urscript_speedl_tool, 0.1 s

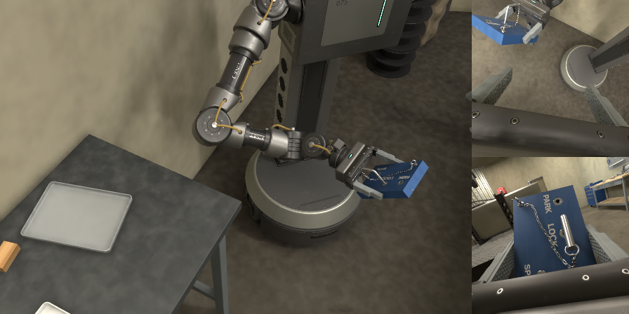R 379 900 669, 76 -13 -63, -62 16 -77, 100. L 561 749 754, -57 81 13, 25 2 97, 110. Camera 1047, 0 77 64, 100 0 0

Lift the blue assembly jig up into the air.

speedl(in_tool([-0.009, -0.232, 0.081, 0.60, 0.17, -0.12]), a=5) # right
rq_move(46) # right
speedl(in_tool([-0.034, -0.051, 0.043, -0.18, -0.29, 0.08]), a=5) # left
rq_move(0) # left
